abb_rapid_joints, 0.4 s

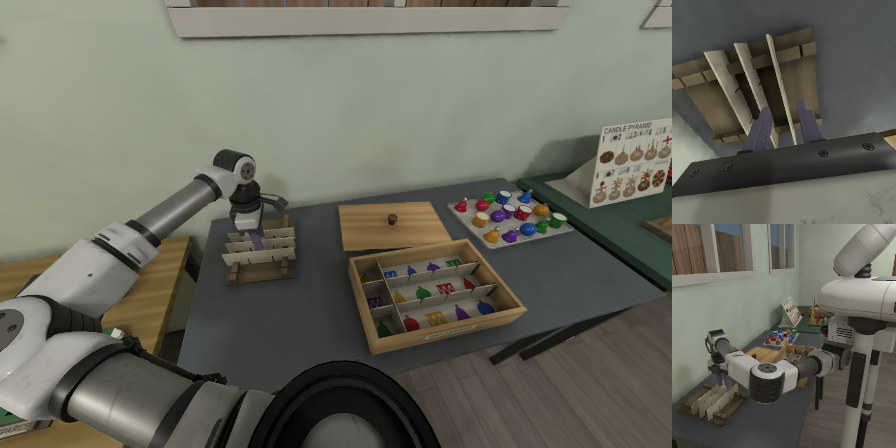R joints -85 96 84 106 82 94 56, 652 251 115, -1 0 -100, -98 -21 1, 34. Torso joints 627. Base. Camera 252 6 582, 71 5 -70, 8 -100 0
MoveAbsJ [-84.5,96.4,84.4,106.1,82.2,94.5,56.0], vmax, fine, tool0;
g_MoveTo 33.9;
Set_torso [627.3];
Set_base [0.0,0.0,0.0];

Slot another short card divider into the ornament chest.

MoveAbsJ [-84.5,96.3,84.7,106.0,82.8,94.2,56.2], vmax, fine, tool0;
g_MoveTo 36.9;
Set_base [-0.2,-0.2,0.0];
